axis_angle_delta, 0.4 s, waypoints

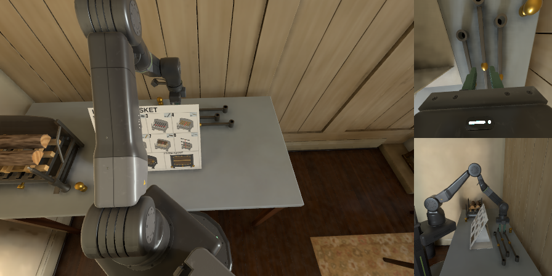R 389 -479 106, 0 0 -100, 64 -77 0, 28. Base. Camera -125 -58 809, 34 -43 -83, -78 -62 0

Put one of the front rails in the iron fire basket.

position: 0.4 -0.2 -8.6; rotation: 0.05 1.00 0.01 0.7
base: 0.0 0.0 0.0
